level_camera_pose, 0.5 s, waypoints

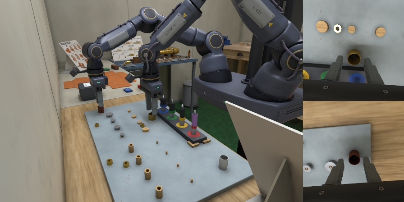R -241 309 782, 0 100 0, -43 0 90, 39. L -9 314 699, 0 100 0, -43 0 90, 43. Base. Camera 1174, -1 37 93, 100 3 0
R440577446500600500457500590039 L498578425500600500457500590043 B500500500

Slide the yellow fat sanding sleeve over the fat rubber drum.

L498584425
